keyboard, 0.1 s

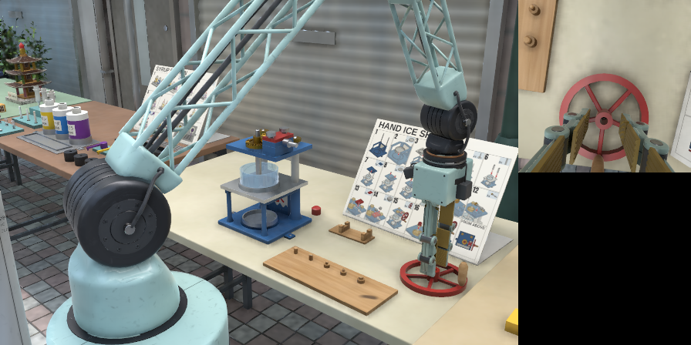R 387 636 1117, 0 100 0, 70 0 72, 48. Base. Camera 686, -1 35 94, 100 3 0

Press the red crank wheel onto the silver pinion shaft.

> f3
